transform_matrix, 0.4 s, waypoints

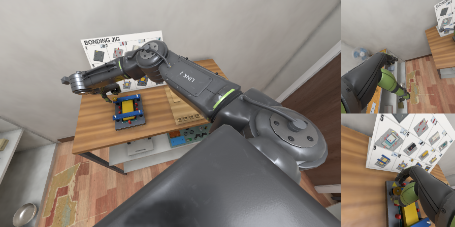R 621 -55 77, 4 0 -100, 63 -78 2, 43, tips 14 17 124, 24 75 125, 6 74 125, -10 40 64, -21 39 59. L 402 371 477, 0 0 -100, -100 0 0, 96, tips 15 12 123, 21 -106 124, 4 -106 125, -13 -107 122, -28 -104 102. Base. Head -37 56. Camera 80 -39 580, 44 -33 -83, -60 -80 0
right matrix: 0.777 0.629 0.037 0.621 0.629 -0.777 0.001 -0.055 0.029 0.023 -0.999 0.077; gripper: 0.043; thumb: 0.014 0.017 0.124; index: 0.024 0.075 0.125; middle: 0.006 0.074 0.125; ring: -0.010 0.040 0.064; little: -0.021 0.039 0.059
left matrix: 0.000 -1.000 -0.003 0.402 -1.000 0.000 -0.001 0.371 0.001 0.003 -1.000 0.477; gripper: 0.096; thumb: 0.015 0.012 0.123; index: 0.021 -0.106 0.124; middle: 0.004 -0.106 0.125; ring: -0.013 -0.107 0.122; little: -0.028 -0.104 0.102
base: 0.000 0.000 0.000
head: -0.638 0.981

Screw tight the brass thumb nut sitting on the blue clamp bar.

right matrix: 0.095 0.995 -0.001 0.609 0.995 -0.095 0.003 -0.057 0.003 -0.001 -1.000 0.073; gripper: 0.041; thumb: 0.015 0.019 0.124; ring: -0.010 0.040 0.066; little: -0.021 0.040 0.060
left matrix: 0.000 -1.000 -0.003 0.402 -1.000 0.000 0.000 0.370 0.000 0.003 -1.000 0.477
